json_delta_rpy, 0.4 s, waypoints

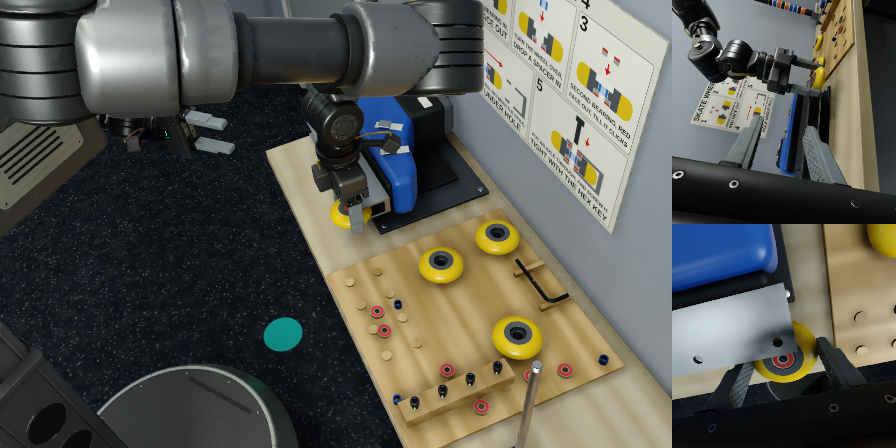R 407 -292 803, 0 0 -100, -61 -79 0, 71. L 410 -40 882, 13 -99 0, 0 0 -100, 46. Camera -185 -747 1605, 52 43 -74, 51 -85 -13

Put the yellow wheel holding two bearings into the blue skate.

{"right": {"position": {"x": 0.0, "y": -0.2, "z": 0.3}, "rotation": {"roll": -0.1, "pitch": -0.1, "yaw": 0.0}, "grip": 0.78}, "left": {"position": {"x": -0.2, "y": 0.2, "z": 0.0}}}
